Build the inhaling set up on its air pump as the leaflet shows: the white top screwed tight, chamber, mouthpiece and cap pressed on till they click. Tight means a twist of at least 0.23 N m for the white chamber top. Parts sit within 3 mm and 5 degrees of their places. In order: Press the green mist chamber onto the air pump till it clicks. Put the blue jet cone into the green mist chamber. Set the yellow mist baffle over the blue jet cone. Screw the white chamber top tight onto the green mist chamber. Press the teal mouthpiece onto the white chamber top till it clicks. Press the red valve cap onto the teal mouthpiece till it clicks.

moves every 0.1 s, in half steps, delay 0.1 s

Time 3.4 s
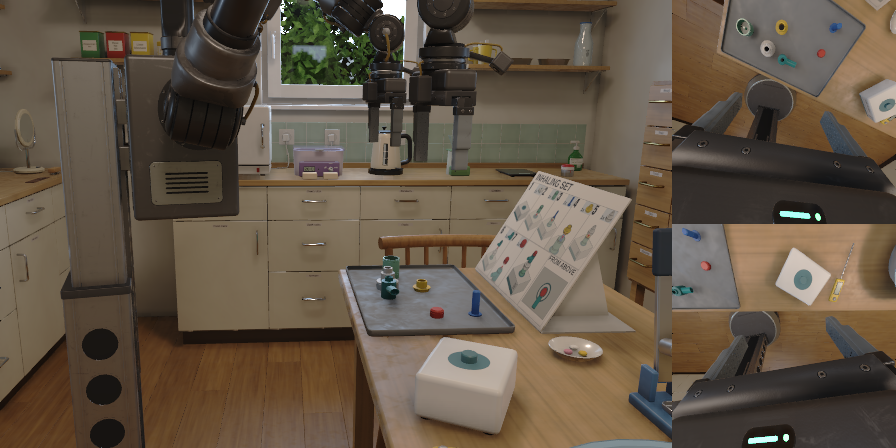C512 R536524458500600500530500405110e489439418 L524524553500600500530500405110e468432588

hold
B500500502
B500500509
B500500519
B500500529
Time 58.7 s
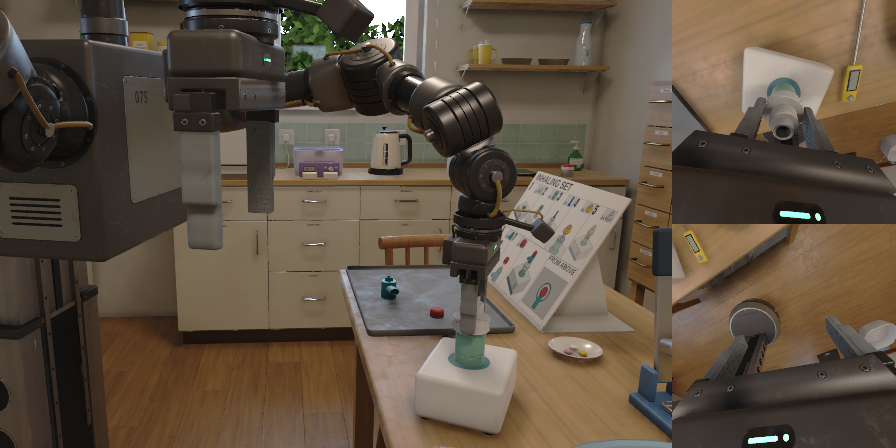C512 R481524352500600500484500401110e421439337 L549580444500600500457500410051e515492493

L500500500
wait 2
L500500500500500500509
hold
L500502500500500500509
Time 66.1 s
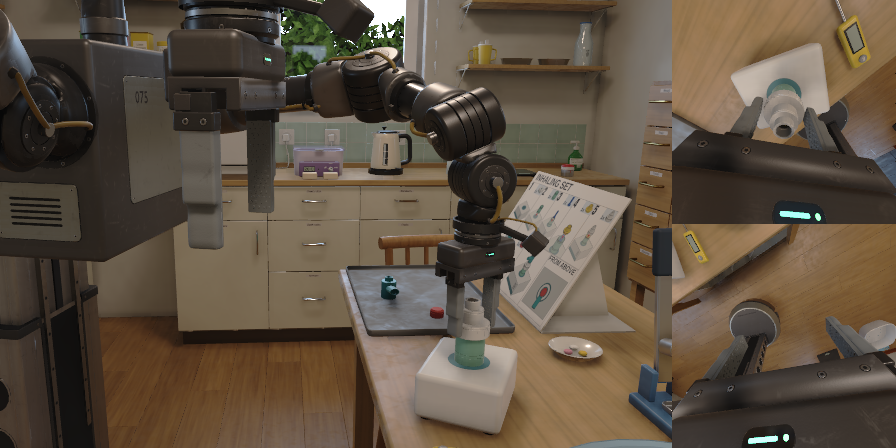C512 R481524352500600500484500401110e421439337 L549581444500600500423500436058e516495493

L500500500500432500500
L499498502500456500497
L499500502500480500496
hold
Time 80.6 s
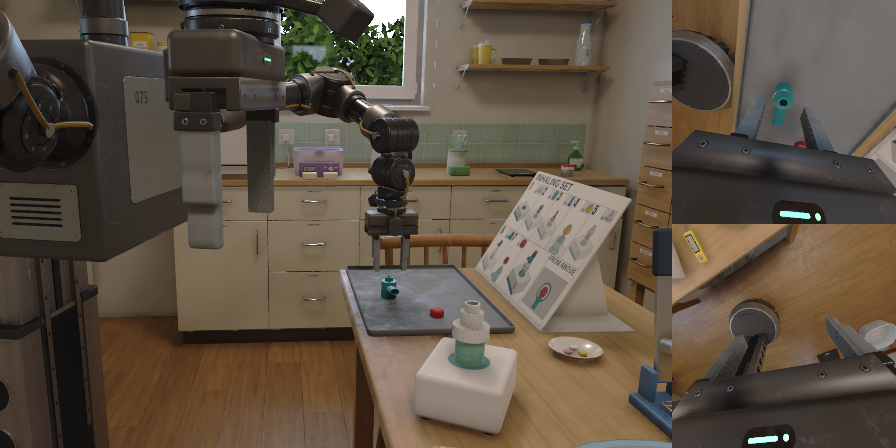C512 R481524352500600500484500401110e421439337 L530594558500600500599500515050e496497600

L498528499
L500538500
L499540502500498500500
L497540501
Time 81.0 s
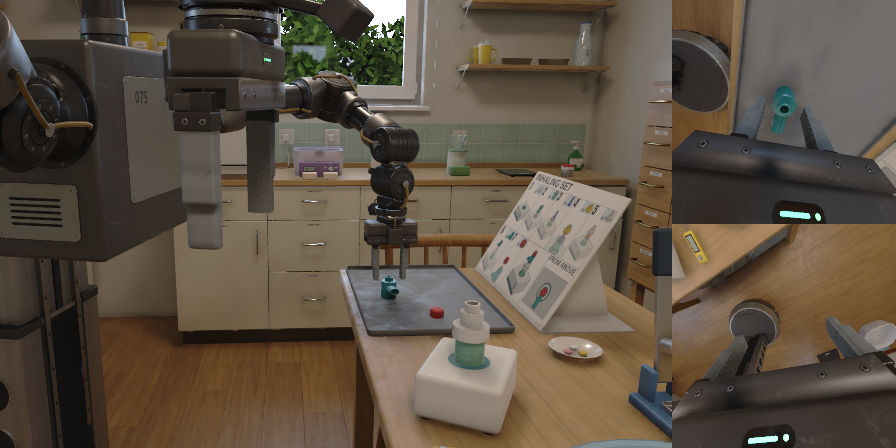C512 R481524352500600500484500401110e421439337 L530600558500600500599500515050e497500599

L498536499
L500526500
L500514500
L500504500
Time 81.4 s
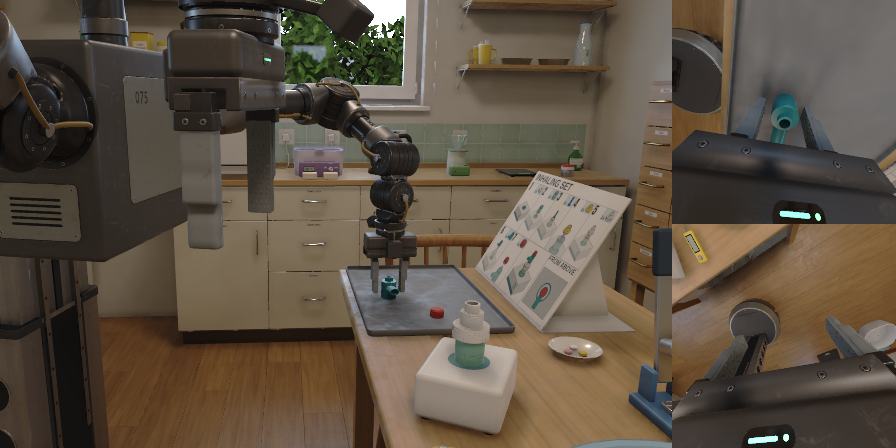C512 R481524352500600500484500401110e421439337 L529607558500600500599500516050e498504598

hold
L500500500500500500460
L500500500500500500460
L500500500500500500460
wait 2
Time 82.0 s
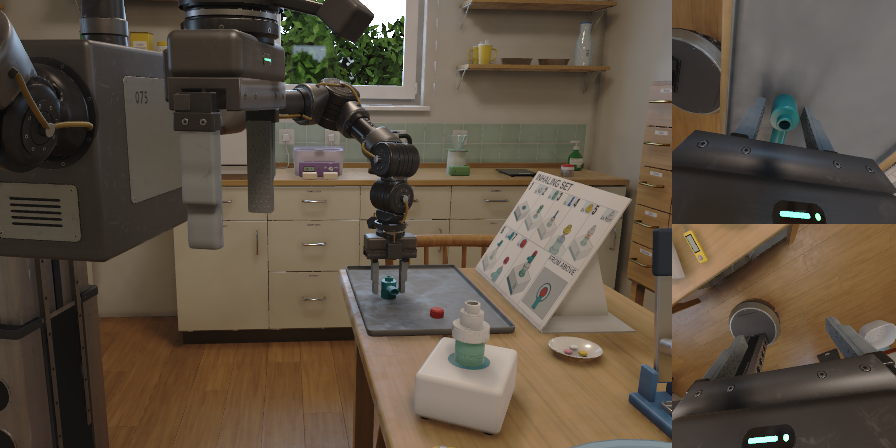C512 R481524352500600500484500401110e421439337 L530607558500600500599500516049e498504598

L500500500500500500460
L500500500500500500490
L500500500500500500490
L500500500500500500490
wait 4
L498490499
L498476499
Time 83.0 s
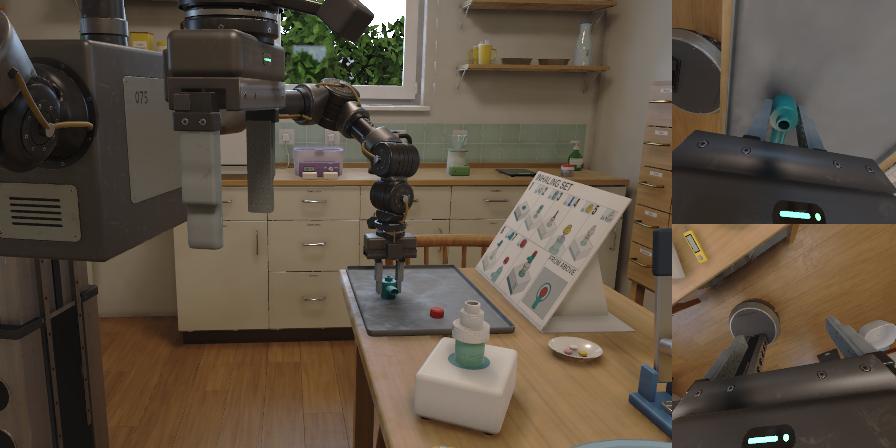C512 R481524352500600500484500401110e421439337 L530607558500600500599500516033e498504598

L500458500
L500444500
L502426492500494500500
L503412484502484501500e496450500
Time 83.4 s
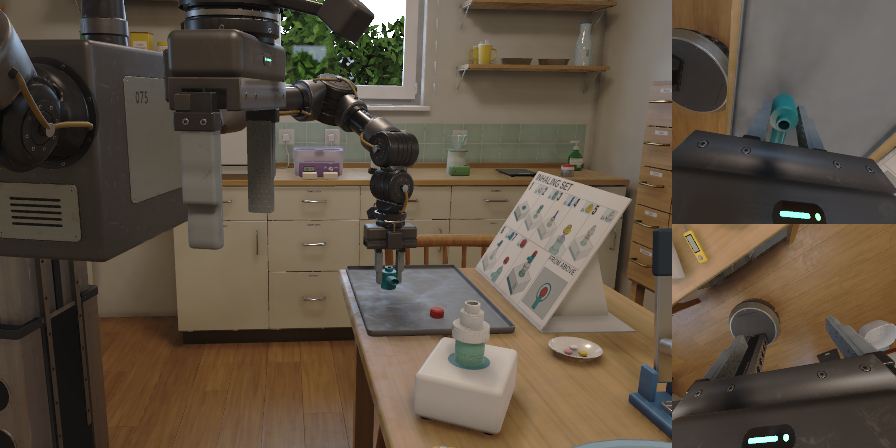C512 R481524352500600500484500401110e421439337 L529600558500600499599500516033e496501600

L505402471502470501500e504442488
L507400459502456501500
L509400440500440500500e520436463
L511408427499428502500e526424446
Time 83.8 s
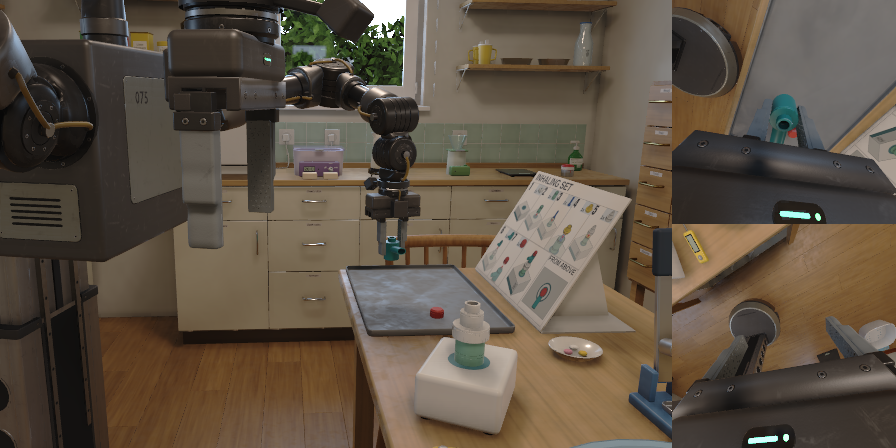C512 R481524352500600500484500401110e421439337 L530581553501600500594499535033e496490598

L516418419499418502500e531418433
L516432414501410503500e534436427
L516448410500406500500e536456426
L515466407500404500500e535464424
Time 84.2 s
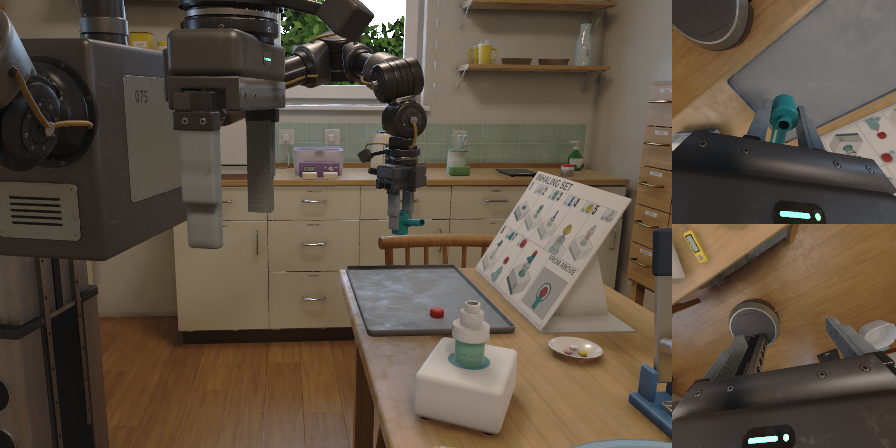C512 R481524352500600500484500401110e421439337 L533564537500600500561500579033e502476586

L516482410500404500500e533468418
L516490408500402500500e534480417
L516496408500404500500
L515498407500404500500
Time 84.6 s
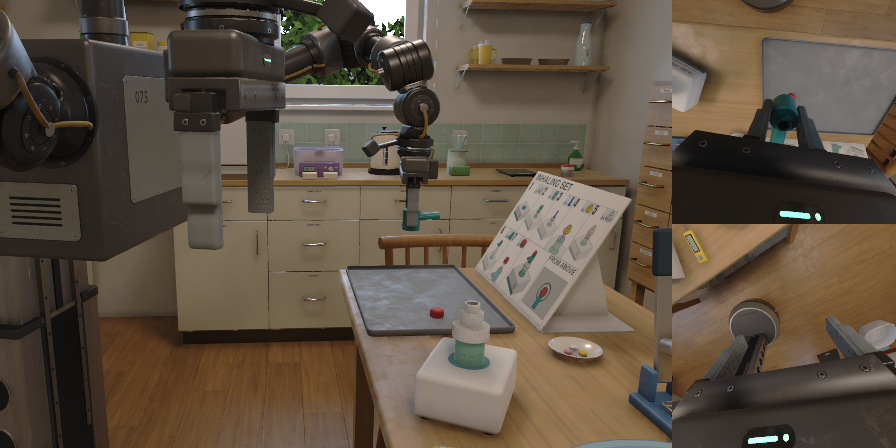C512 R481524352500600500484500401110e421439337 L536559518500600500498500600033e509470569

L516502410500404500500e528502420
L516500410499402497500e520492414
L516500408499404497500e518496413
L515498407500404500500e519508416
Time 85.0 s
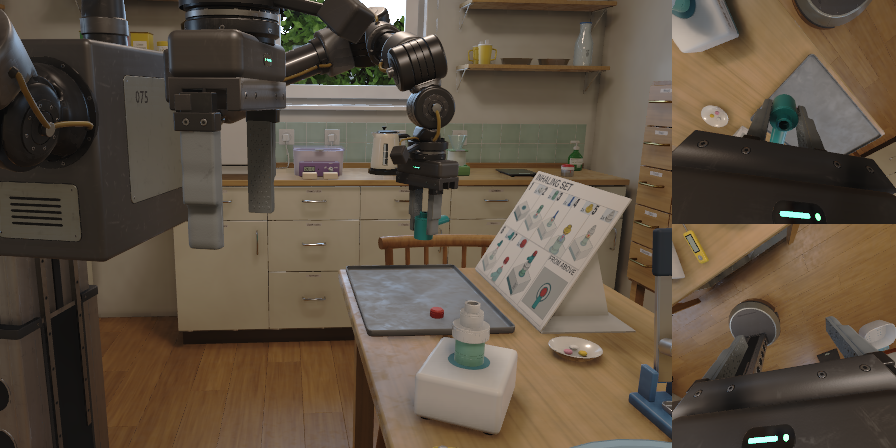C512 R481524352500600500484500401110e421439337 L539559500500600500436499577033e515470552

L515500407500404500500e513504410
L516500410500404500500e507502410
L516500410500404500500e504510411
L516500410498404499500e500508409
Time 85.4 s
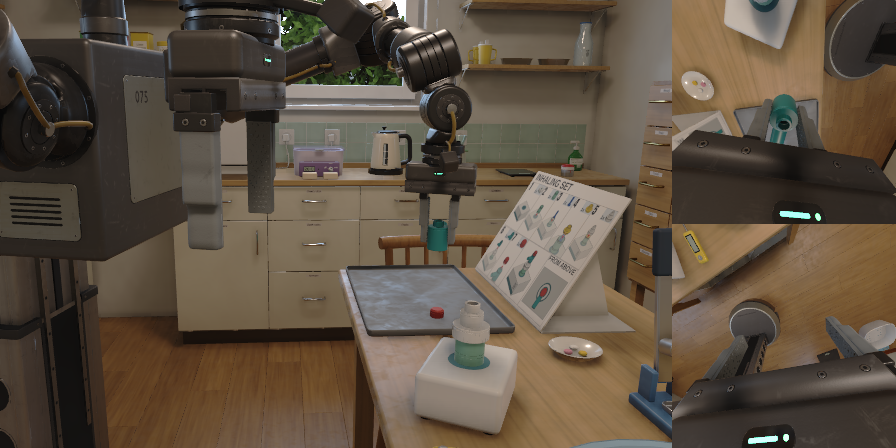C512 R481524352500600500484500401110e421439337 L543559481500600501402499520033e518470534

L515500407499404497500e495510406
L516498410501406498500e490510403
L514500413500408500500e487516404
L515502420500414500500e482514411
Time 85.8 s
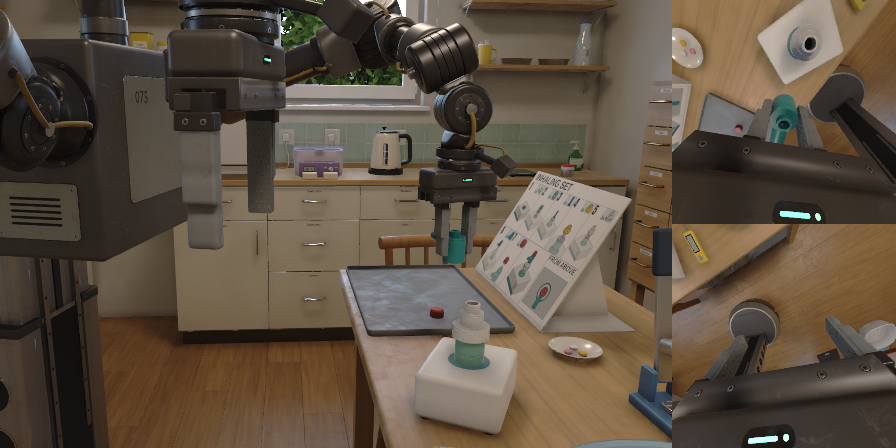C512 R481524352500600500484500401110e421439337 L546559462500600500411500455033e517473515

L511510432498428499500e483518422
L509516444499442497500
L508520461499458497500
L504524473500472500500
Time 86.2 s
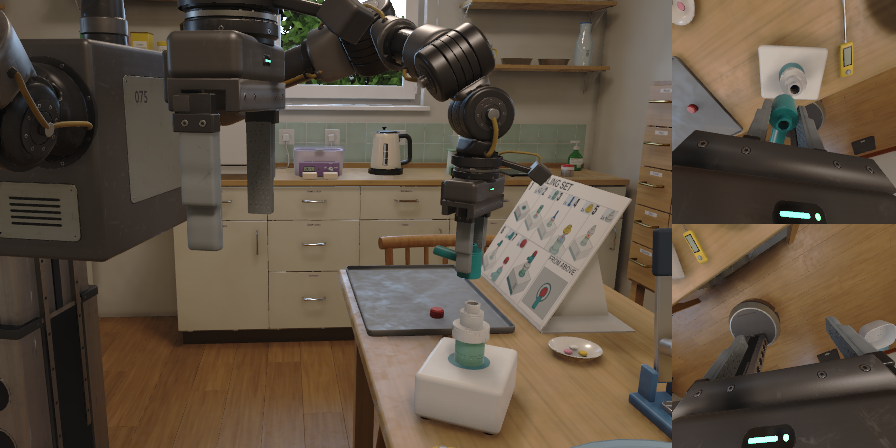C512 R481524352500600500484500401110e421439337 L548560448500600500445500416033e514476498

L503526486500484500500
L501524494
L501518498
L500510500
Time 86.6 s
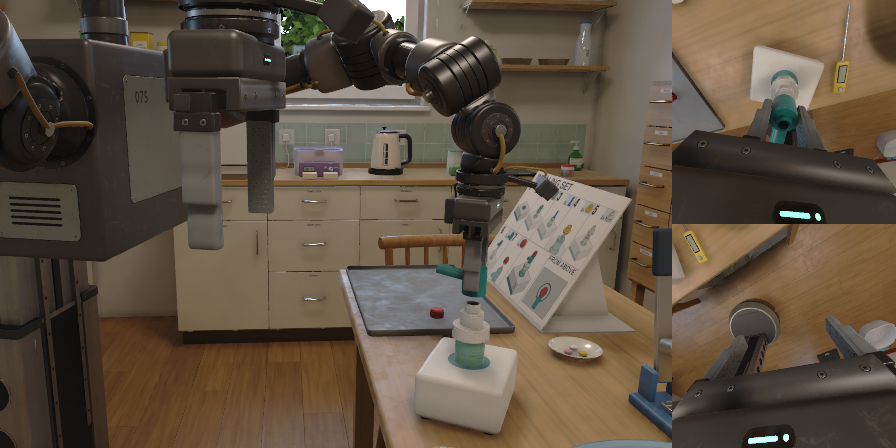C512 R481524352500600500484500401110e421439337 L549566444500600500458500409033e513482493

hold
L499500502500498500500
hold
L500500500
